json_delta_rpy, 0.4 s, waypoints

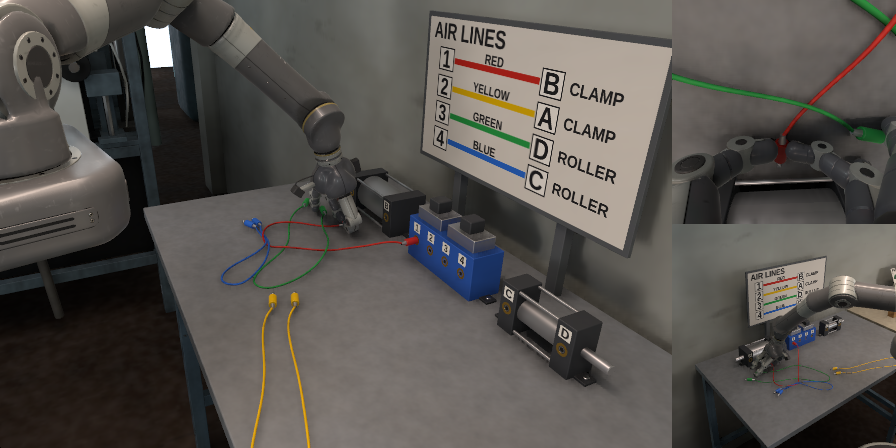R 723 242 7, 27 2 -96, 21 97 8, 7, tips 0 -19 158, 30 112 166, 0 12 160, -30 98 175. Base. Camera 0 -684 560, 54 72 -43, 80 -60 0

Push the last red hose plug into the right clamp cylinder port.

{"arm": {"position": {"x": -0.1, "y": -1.5, "z": -1.7}, "rotation": {"roll": -0.7, "pitch": -0.1, "yaw": -0.1}, "grip": 0.00, "thumb": {"thumb_x": 0.0, "thumb_y": 12.3, "thumb_z": -7.2}, "index": {"index_x": 0.0, "index_y": 15.3, "index_z": -12.5}, "middle": {"middle_x": 0.0, "middle_y": -19.0, "middle_z": -10.4}, "ring": {"ring_x": 0.0, "ring_y": 21.2, "ring_z": -13.6}}}
